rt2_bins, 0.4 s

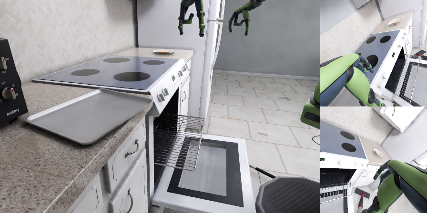R 632 117 1141, 9 -2 -100, 99 13 9, 57, tips 15 -10 144, 15 92 144, 6 33 81. L 424 605 1164, -1 -2 -100, -99 -14 2, 60, tips 15 11 145, 15 -94 144, 6 -33 81. Camera -235 1099 1215, 80 -44 -40, -48 -88 0

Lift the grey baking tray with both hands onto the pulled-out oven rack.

0 103 171 111 116 97 177 167 128 133 129 128 116 128 128 128 128 126 158 107 121 132 182 130 128 127 125 128 132 127 128 128 129
